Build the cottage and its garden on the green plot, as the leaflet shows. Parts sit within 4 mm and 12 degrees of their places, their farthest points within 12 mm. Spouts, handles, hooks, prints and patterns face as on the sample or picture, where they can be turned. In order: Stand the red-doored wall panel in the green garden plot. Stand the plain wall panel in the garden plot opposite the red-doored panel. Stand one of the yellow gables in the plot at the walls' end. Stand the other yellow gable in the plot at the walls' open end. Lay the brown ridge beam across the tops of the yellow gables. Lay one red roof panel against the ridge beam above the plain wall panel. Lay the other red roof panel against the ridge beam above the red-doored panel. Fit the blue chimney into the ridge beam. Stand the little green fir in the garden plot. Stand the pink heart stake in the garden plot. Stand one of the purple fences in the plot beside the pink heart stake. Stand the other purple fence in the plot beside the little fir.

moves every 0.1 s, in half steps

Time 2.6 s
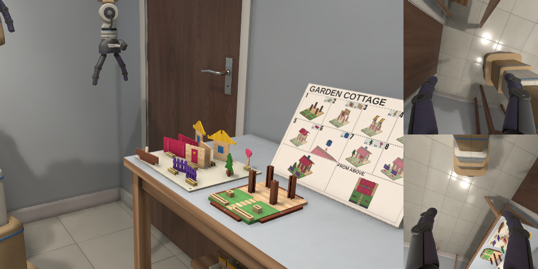C516 R355509526500600500558500581126t500426646i500574647e306431501 L418556618500600500442500419126t500575646i500426647e393464660

R496498499 L496496499t500499500i500501500
Lt500488500i500512500
L498494500
L498492500t500489500i500511500
Lt500493500i500510500
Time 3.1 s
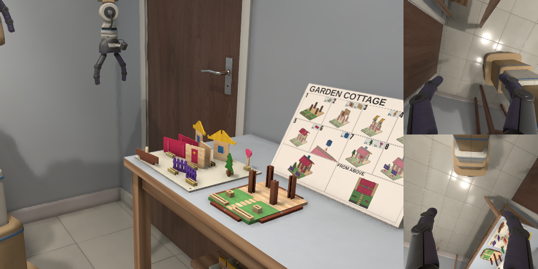C516 R355509526500600500558500581126t500426646i500574647e306431501 L418556618500600500442500419110t500564646i500437647e393464661

L496496499t500494500i500511500
Lt500495500i500511500
Lt500494500i500511500
Lt500493500i500511500
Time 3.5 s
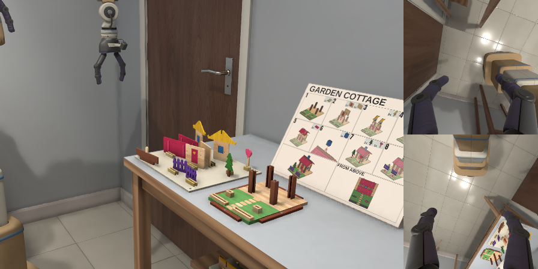C516 R355509526500600500558500581126t500426646i500574647e306431501 L418555618500600500442500419089t500555646i500450647e393464661

Lt500493500i500511500
L494494499t500492500i500511500
Lt500492500i500512500
Lt500492500i500512500
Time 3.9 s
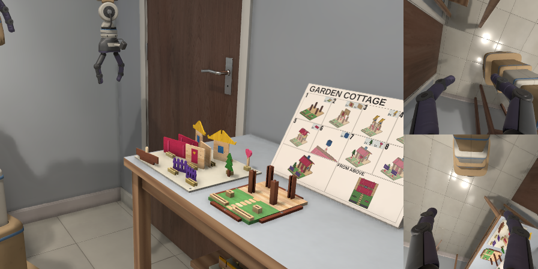C516 R355509526500600500558500581126t500426646i500574647e306431501 L417555618500600500442500419066t500546646i500463647e393464661

Lt500492500i500512500
Lt500491500i500513500
Lt500489500i500513500
Lt500488500i500512500
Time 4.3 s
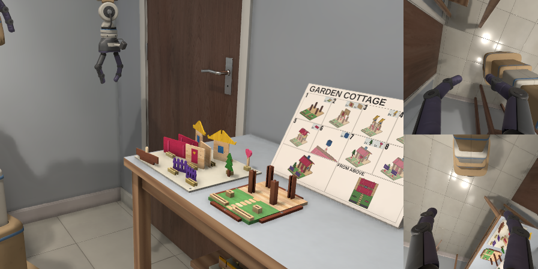C516 R355509526500600500558500581126t500426646i500574647e306431501 L417555618500600500442500419041t500535647i500477647e393464661

Lt500487500i500506500
Lt500487499i500504499 B501499500
Lt500493499i500503499 B504498501
L496496499t500493497i500514495 B506497501
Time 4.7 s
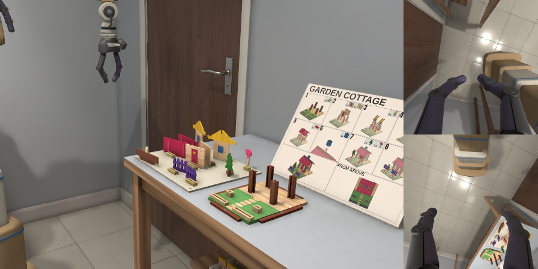C516 R355509526500600500558500581126t500426646i500574647e306431500 L417555618500600500442500419019t500520646i500484647e394464660

Lt500495500i500501500 B509496502
Lt500497501 B511495502
Lt500498501 B514494503
Lt500495498i500507497 B516493503
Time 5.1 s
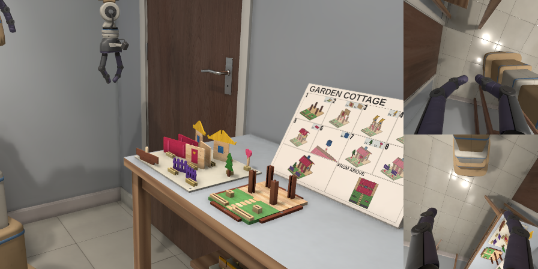C516 R358509522500600500558500582126t500426646i500574647e309432496 L420555614500600500442500418013t500516646i500487646e396464656

Lt500499500i500499500 B518491504
B521490504
Li500495502 B523489504
B524488505
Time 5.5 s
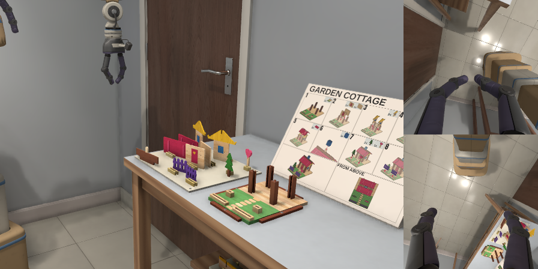C516 R363509514500600500557500582126t500426646i500574647e315432488 L424555607500600500443500418012t500515646i500487646e399464649

B527487506
B529487506
B531486506
B533485506
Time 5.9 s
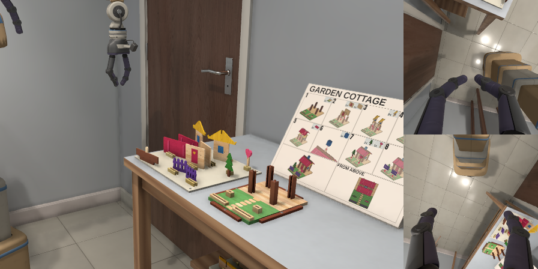C516 R371509504500600500555500583126t500426646i500574647e323432477 L430555598500600500445500417013t500515646i500486647e405464639

B535484507
B536483507
B537482507
B540481508
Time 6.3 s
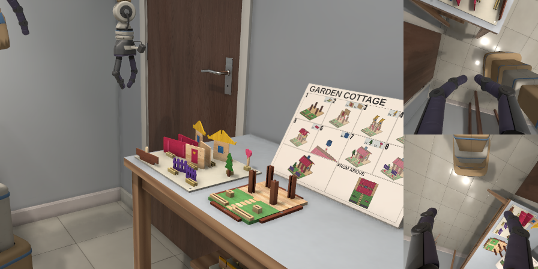C516 R381509490500600500554500584126t500426646i500574647e334432462 L438555586500600500446500416013t500515646i500486647e412464627

B541481508
B541481508
B544479509
B544479509
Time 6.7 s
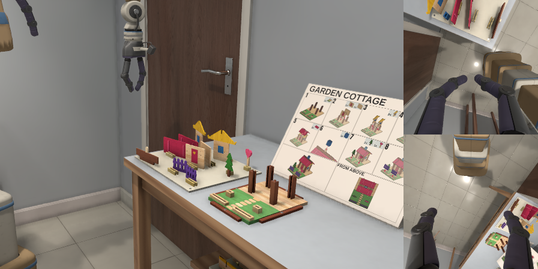C516 R392509477500600500552500586126t500426646i500574647e347432446 L447555574500600500448500414013t500515646i500486647e420464612

B544479508
B546479509
B547479509
B547478509
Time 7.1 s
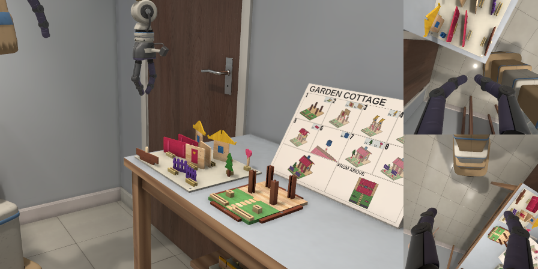C516 R405509461500600500549500587126t500426646i500574647e361432429 L457555559500600500451500413013t500515646i500486647e430464597

B547478510
B548478510
B547478509
B548478509
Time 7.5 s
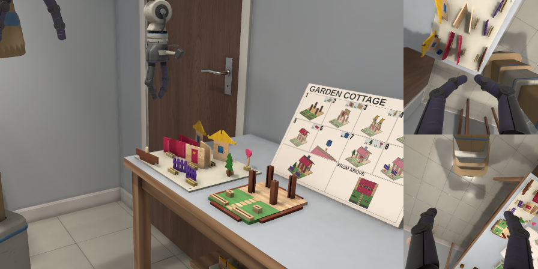C516 R421509443500600500547500589126t500426646i500574647e377431411 L470555543500600500453500411013t500515646i500486647e441464581

B547478509
B548477510
B547478510
B546479509
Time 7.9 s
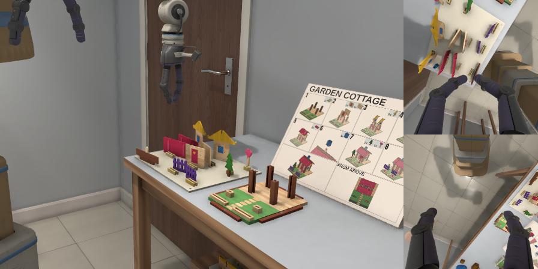C516 R436509427500600500544500590126t500426646i500574647e392431394 L482555528500600500456500410013t500515646i500486647e452464566

B546479509
B545479509
B545479509
B543480508
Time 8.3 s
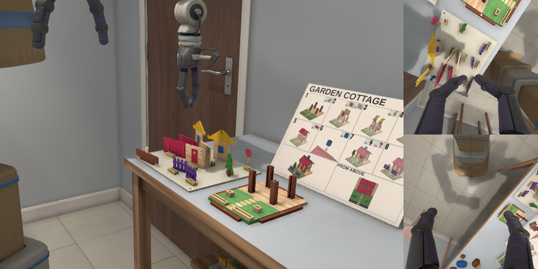C516 R451509412500600500541500591126t500426646i500574647e408431378 L494555515500600500459500409013t500515646i500486647e463464552

B540481508
B540481508
B539482508
B537483507
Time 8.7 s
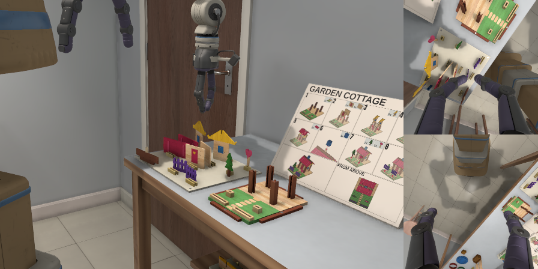C516 R465509399500600500539500592126t500426646i500574647e423431364 L505555503500600500461500408013t500515646i500486647e473464539

B535483507
B534484507
B532485506
B530486506
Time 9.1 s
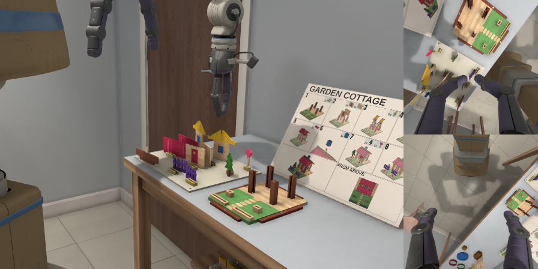C516 R476509389500600500537500593126t500426646i500574647e435431353 L515555493500600500463500407013t500515646i500486647e481464529

B529486506
B526488505
B524489505
B522490504
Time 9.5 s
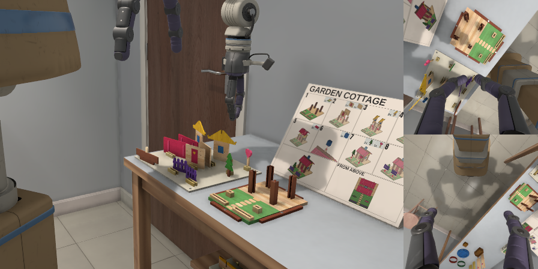C516 R486509381500600500536500593126t500426646i500574647e445431344 L523555486500600500464500407013t500515646i500486647e488464521

B519491504
B517492503
B516492503
B513494503
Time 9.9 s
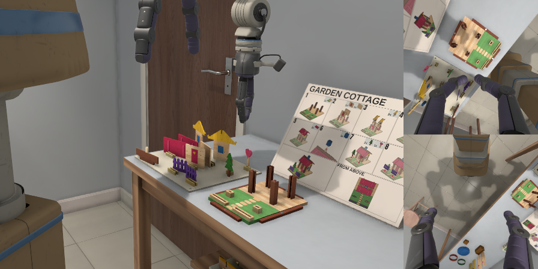C516 R492509375500600500535500594126t500426646i500574647e452431338 L528555481500600500465500406013t500515646i500486647e493464515

B510495502
B508496501
B505497501
B503499501
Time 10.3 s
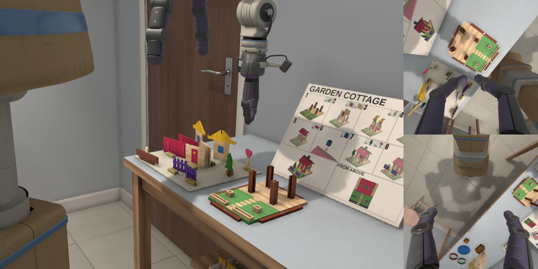C516 R495509373500600500534500594126t500426646i500574647e455431335 L530555478500600500466500406013t500515646i500486647e495464513

hold
hold
hold
hold
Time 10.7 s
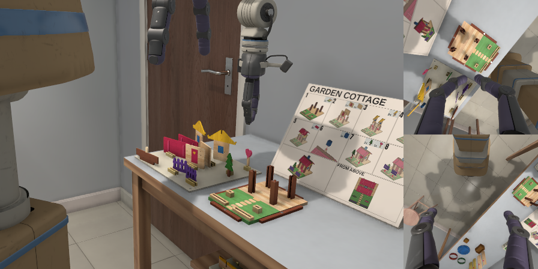C516 R495509373500600500534500594126t500426646i500574647e455431335 L530555478500600500466500406013t500515646i500486647e496464513

hold
L496500499500496500500
L489508498497486503500
L479518499493472504500
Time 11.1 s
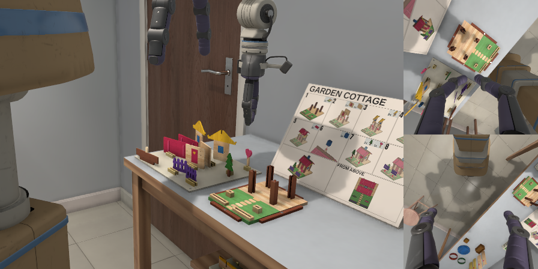C516 R495509373500600500534500594126t500426646i500574647e455431335 L530556478499600499470499405013t500515646i500486647e496465513

L469530501491458506500
L462540505490442510500e483538522
L455544508491428512500e475540526
L451546517491416514500e462536531
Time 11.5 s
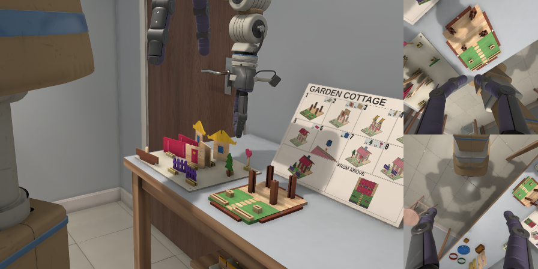C516 R495509373500600500534500594126t500426646i500574647e455432335 L522565479494599491512491401013t500515646i500486647e491471518

L447544528493404516500e457532534
L444542543498394519500e447526537
L445534556502388518500e441514538
L448526567506386517500
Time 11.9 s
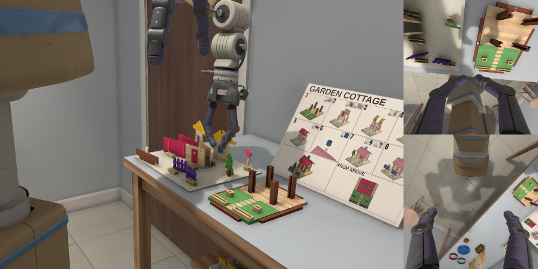C516 R495509373500600500534500594126t500426646i500574647e455432335 L511575488492598483579496439013t500515646i500486647e479477526

L452514577509390514500
L454504586513392513500
Re501502506 L459496589515396511500e453466521
L466486586516404507500e462456513
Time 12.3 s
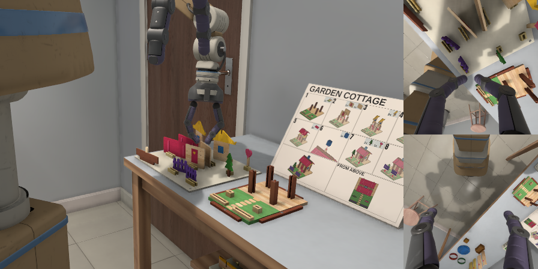C516 R495509373500600500534500594126t500426646i500574647e455432335 L502577506495599486599507515013t500515646i500486647e467472533

L473478582517414504500e469452509
L480476574516426500500e482458502
L485476559515442501500e486466501
L489478543512456499500e490476500
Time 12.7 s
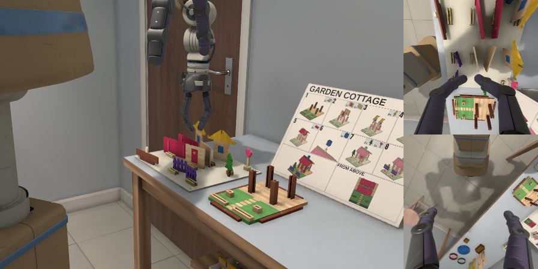C516 R495509373500600500534500594126t500426646i500574647e455432335 L498573521499600495578504562013t500515646i500486647e462462534

L492484528508472498500e496486499
L495490515506486499500e503488497
L497494505e502500500
Le504502499
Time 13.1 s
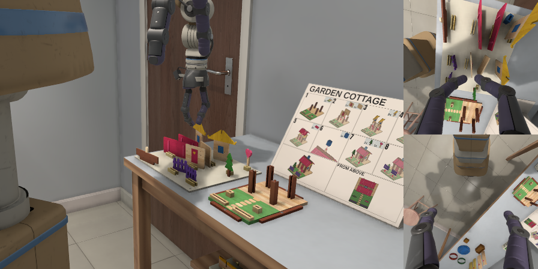C516 R495509373500600500534500594126t500426646i500574647e455432335 L497570527500600500566500576013t500515646i500486647e461459534

L498498498500500500500
hold
hold
hold
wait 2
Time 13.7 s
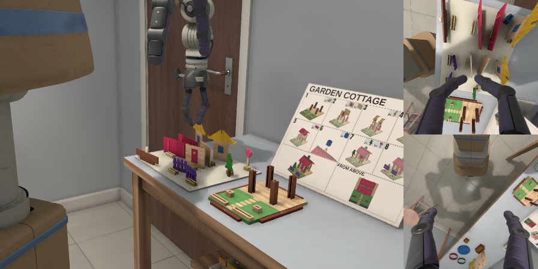C516 R495509373500600500534500594126t500426646i500574647e455432335 L497571527500600500565500576013t500515646i500486647e461459533

L498508498
L498524498
L498542498
L500554498
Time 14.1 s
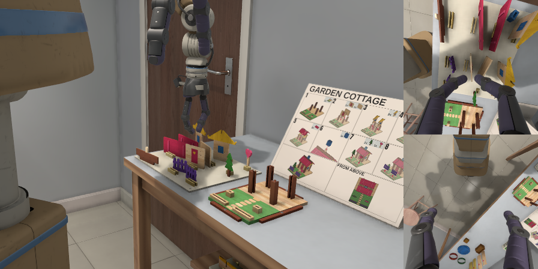C516 R495509373500600500534500594126t500426646i500574647e455432335 L498578527500600500565500576013t500515646i500486647e463463533

L500554498
L500546498
L496540499
L496536499
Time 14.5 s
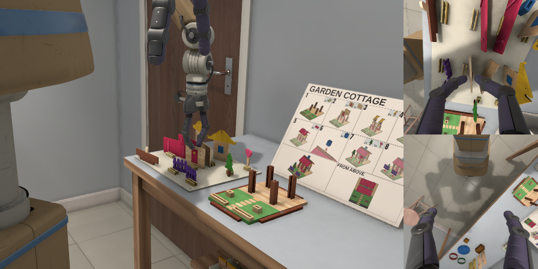C516 R495509373500600500534500594126t500426646i500574647e455432335 L498588527499600500566500576013t500515646i500486647e468471532

L498530498
L498522498
L498510498
L498500498500500498500
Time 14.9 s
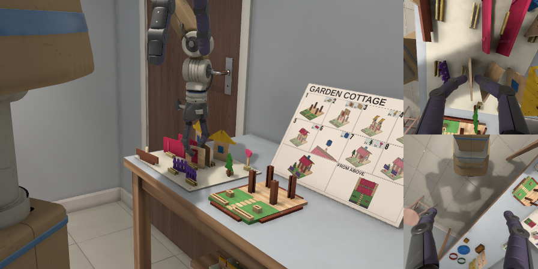C516 R495509373500600500534500594126t500426646i500574647e455432335 L498593527500600500565500576013t500515646i500486647e469475532

hold
hold
Lt500495500i500505500
hold
Lt500495500i500505500
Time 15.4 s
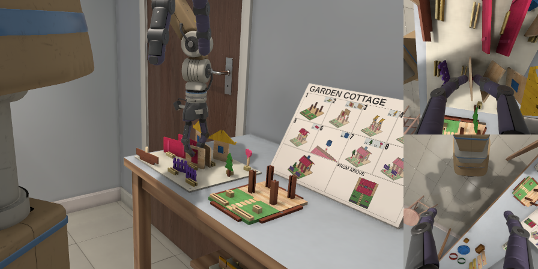C516 R495509373500600500534500594126t500426646i500574647e455432335 L498593527500600500565500576007t500512646i500488647e469475532

Lt500495500i500505500
Lt500499500i500501500
Lt500490495i500516492
Lt500481489i500530482
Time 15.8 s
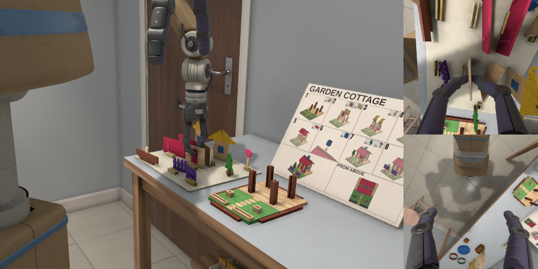C516 R495509373500600500534500594126t500426646i500574647e455432335 L498593527500600500565500576002t500509646i500491647e469475532

Lt500474483i500538472
Li500537474
Lt500475485i500537474
hold
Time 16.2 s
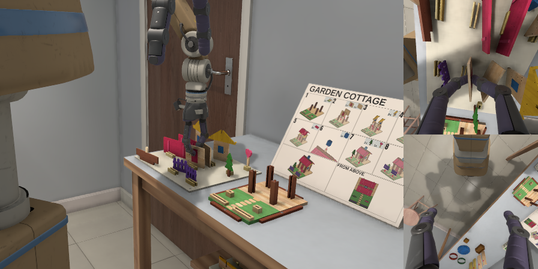C516 R495509373500600500534500594126t500426646i500574647e455432335 L498593527500600500565500576000t500507645i500492646e469475532

hold
L501484494
L507470486
L522462470500502500500
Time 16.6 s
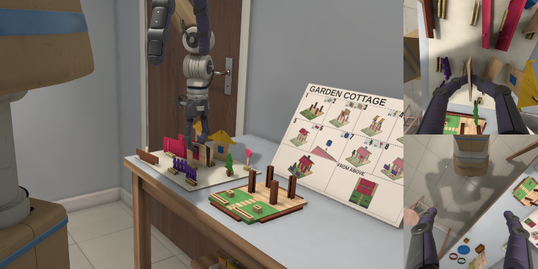C516 R495509373500600500534500594126t500426646i500574647e455432335 L499590525500600500566500575000t500507645i500492646e469473532

L533460454500506500500
L545462438498508502500
L552466429498510502500
L555472426498512502500
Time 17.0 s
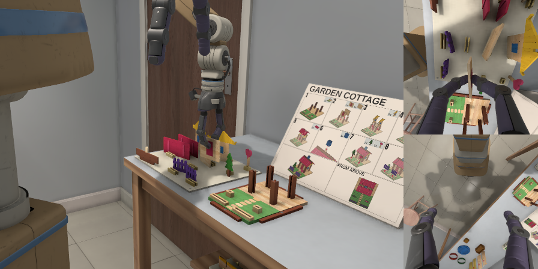C516 R495509373500600500534500594126t500426646i500574647e455432335 L510582511499600499571501571000t500507645i500492646e472476530

L555476424498512502500
L555478426500510502500
L555476426500510500500
L555476424498510500500e559530452
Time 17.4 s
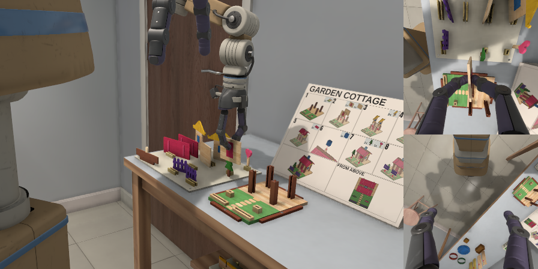C516 R495509373500600500534500594126t500426646i500574647e455432335 L523578495498600498576503565000t500507645i500492646e482485523

L553478424498510502500e561520445
L553478426498510502500e566508438
L548482432498510502500e560496439
L542486441500510500500e553490443
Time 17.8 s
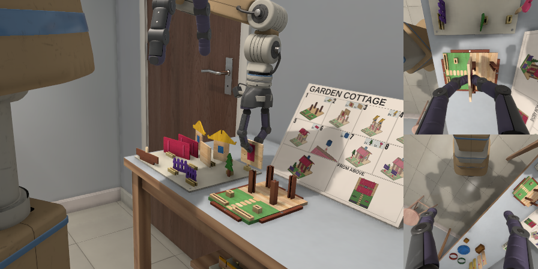C516 R495509373500600500534500594126t500426646i500574647e455432335 L534574480496600497581505559000t500507645i500492646e495487511

L533490454e540492452
L523498466e530498460
L513506477500502500500e518500471
L506504488e509500484
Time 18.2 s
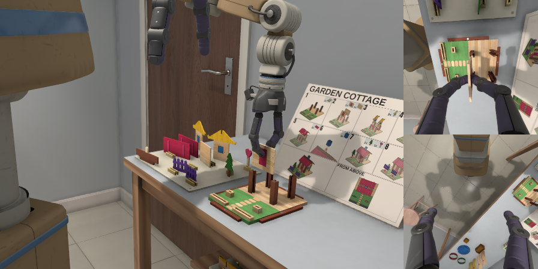C516 R495509373500600500534500594126t500426646i500574647e455432335 L540575473496600497582505557000t500507645i500492646e502485503

L499498496500500498500e505504493
L496496499
hold
hold
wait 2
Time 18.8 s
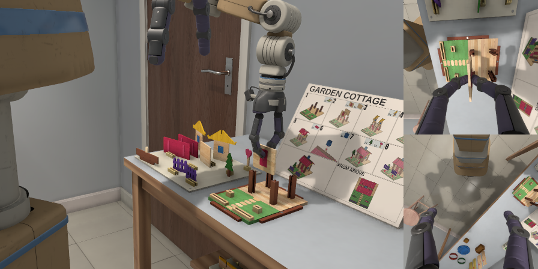C516 R495509373500600500534500594126t500426646i500574647e455431335 L540575473496600497582505557000t500507645i500492646e502486503

L498500498
L498504500500500502500
L498506500e509496488
L498506500e505496493
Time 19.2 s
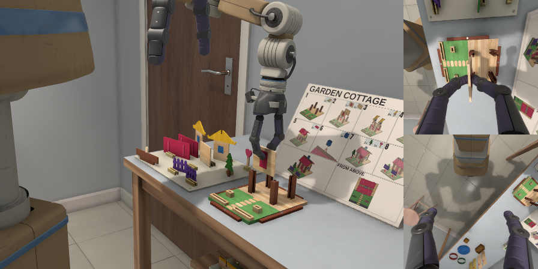C516 R495509373500600500534500594126t500426646i500574647e455431335 L540577474495600497582506557000t500507645i500492646e502486502

L498504498498500500500e505500493
L496506499
L498506498
L498506498
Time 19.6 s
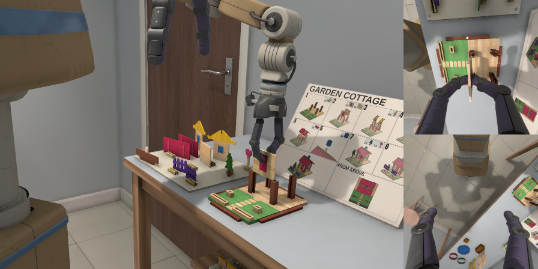C516 R495509373500600500534500594126t500426646i500574647e455431335 L540578474495600496582506557000t500507645i500492646e503486502

L498502498
hold
hold
L496510501
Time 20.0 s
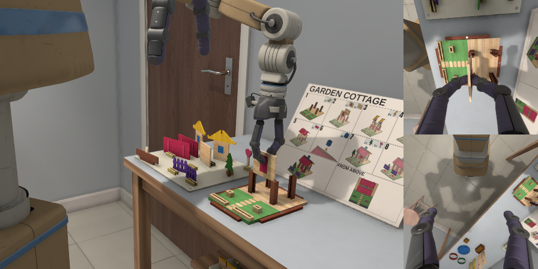C516 R495509373500600500534500594126t500426646i500574647e455431335 L540579474495600496582506557000t500507644i500492646e503486501

L496522501t500476486i500538473
L498532498
L496540499
L496544499
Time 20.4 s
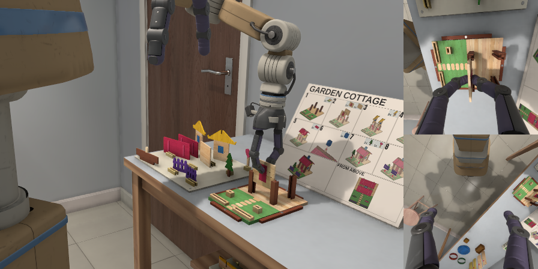C516 R495509373500600500534500594126t500426646i500574647e455432336 L540586474495600496582506557000t500507645i500492646e503489499

L496542499
L496534499
L496528499
L496522499
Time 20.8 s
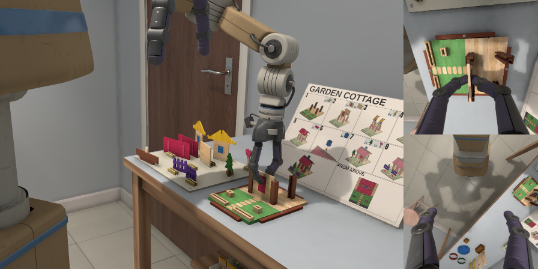C516 R495509373500600500534500594126t500426646i500574647e455432336 L540592474495600496582506557000t500507645i500492646e503493497

L496518499
L498512498
hold
Lt500476485i500537474
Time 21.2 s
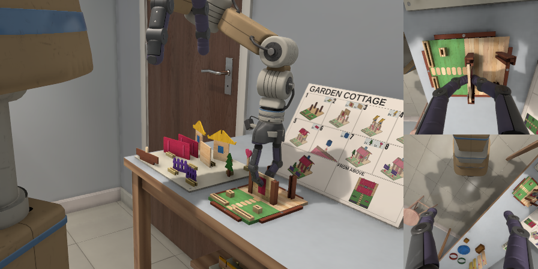C516 R495509373500600500534500594126t500426646i500574647e455432336 L540594474495600496582506557000t500507644i500492645e503494496

hold
L496510499
L496514499
L496518499
hold
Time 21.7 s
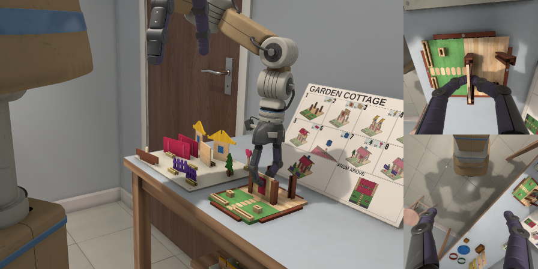C516 R495509373500600500534500594126t500426646i500574647e455432336 L540594474495600496582506557000t500506643i500491645e503494495

hold
L493508497t500483491i500530483
L493500497t500494498i500512496
Lt500501500i500499500
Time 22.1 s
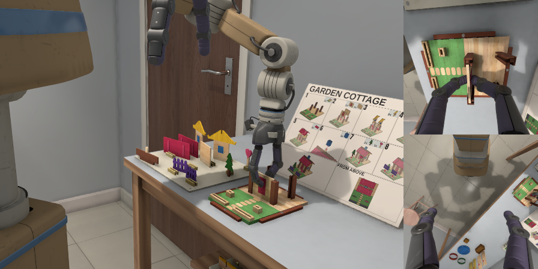C516 R495509373500600500534500594126t500426646i500574647e455432336 L540594474495600496582506557000t500506644i500490646e503494496

Lt500503500i500497500
hold
L496496499
L496492499t500499499
